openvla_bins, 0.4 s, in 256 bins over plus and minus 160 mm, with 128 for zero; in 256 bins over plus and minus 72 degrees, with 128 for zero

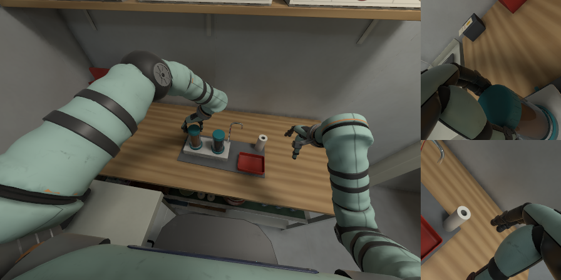R 291 17 507, 0 61 79, 10 -79 61, 81, tips 13 -10 103, 18 89 104, 3 90 105. L -78 -48 665, 0 61 79, 100 -1 0, 52, tips 12 -7 105, 18 -72 105, 3 -71 105. Base. Head 6 50. Camera 667, 0 -61 -79

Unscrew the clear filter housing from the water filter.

128 128 128 128 128 128 255 128 128 128 128 128 128 128 128 128 128 128 128 128 144 150 182 128 134 128 128 124 128 128 124 128 128 128 128 128 128
